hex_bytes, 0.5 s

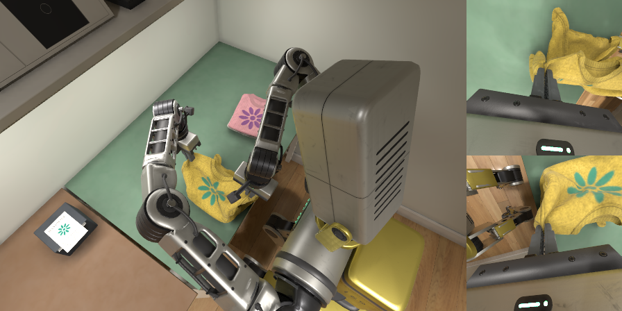R 39 681 272, -9 99 6, -83 -11 55, 4. L -158 682 401, 12 99 -8, 83 -15 -54, 4. Base. Camera 1595, -2 86 51, 100 2 0

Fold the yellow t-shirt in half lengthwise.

9B7861652830811802FFF64882264E86B8007FFFF0800800800
